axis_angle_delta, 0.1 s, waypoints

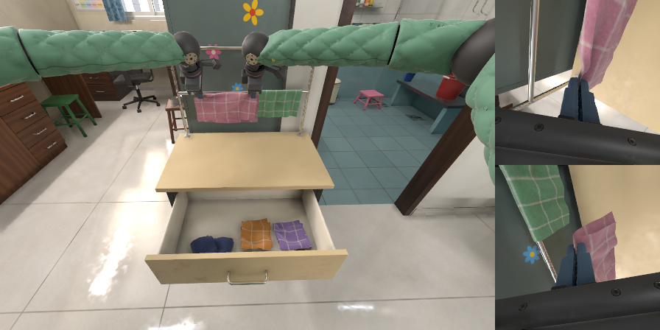R 937 -20 1073, 54 2 -84, -84 -2 -54, 2. L 933 189 1072, 53 2 -85, -84 -3 -53, 2. Base. Head 0 39. Camera 151 2 1362, 77 0 -64, 0 -100 0

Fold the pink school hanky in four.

right position: -0.1 -2.2 -2.1; rotation: -0.02 1.00 0.00 2.1; gripper: 0.5
left position: -0.1 -2.1 -2.1; rotation: -0.02 1.00 0.00 1.6; gripper: 0.0
base: 0.0 0.0 0.0
